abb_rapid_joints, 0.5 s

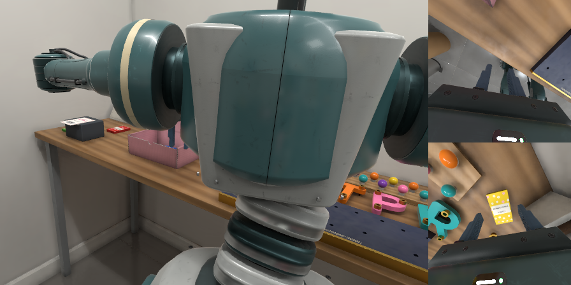R joints 94 59 -119 48 108 -74 -56, 499 -577 71, -1 -1 -100, 67 -74 0, 76. L joints 76 70 -76 131 87 -94 60, 334 264 141, -1 0 -100, 0 -100 0, 34. Torso joints 401. Base. Camera -408 -1 408, 93 20 -31, 23 -97 7
T_ROB_R: MoveAbsJ [94.2,58.7,-118.6,47.8,108.3,-73.8,-56.1], vmax, fine, tool0;
T_ROB_R: g_MoveTo 76.4;
T_ROB_L: MoveAbsJ [76.1,70.3,-76.2,131.5,87.1,-93.9,60.3], vmax, fine, tool0;
T_ROB_L: g_MoveTo 33.9;
Set_torso [401.0];
Set_base [0.0,0.0,0.0];

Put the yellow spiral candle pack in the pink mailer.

T_ROB_R: MoveAbsJ [85.6,54.0,-119.9,40.8,114.2,-67.3,-59.3], vmax, fine, tool0;
T_ROB_R: g_MoveTo 41.9;
Set_base [0.0,-0.1,0.0];
